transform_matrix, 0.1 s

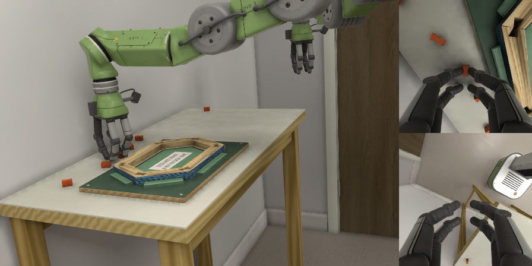R 301 -510 111, 0 0 -100, -47 88 0, 17, tips 18 -17 147, 18 16 147, -18 16 146, -18 -17 147. L 603 171 18, 0 0 -100, -91 41 0, 7, tips 18 11 147, 18 -12 147, -18 -11 147, -18 12 146. Base. Camera -62 1024 326, 44 -86 -25, -90 -43 -9
right matrix: -0.882 -0.471 -0.001 0.301 -0.471 0.882 0.000 -0.510 0.001 0.000 -1.000 0.111; gripper: 0.017; thumb: 0.018 -0.017 0.147; index: 0.018 0.016 0.147; middle: -0.018 0.016 0.146; ring: -0.018 -0.017 0.147
left matrix: -0.408 -0.913 0.000 0.603 -0.913 0.408 -0.001 0.171 0.001 -0.001 -1.000 0.018; gripper: 0.007; thumb: 0.018 0.011 0.147; index: 0.018 -0.012 0.147; middle: -0.018 -0.011 0.147; ring: -0.018 0.012 0.146
base: 0.000 0.000 0.000

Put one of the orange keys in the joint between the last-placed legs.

right matrix: -0.882 -0.471 -0.001 0.300 -0.471 0.882 0.000 -0.510 0.001 0.000 -1.000 0.111; middle: -0.018 0.017 0.147
left matrix: -0.408 -0.913 0.001 0.602 -0.913 0.408 -0.001 0.170 0.001 -0.001 -1.000 0.017; gripper: 0.000; thumb: 0.018 0.007 0.144; index: 0.018 -0.004 0.144; middle: -0.018 -0.005 0.144; ring: -0.018 0.006 0.144
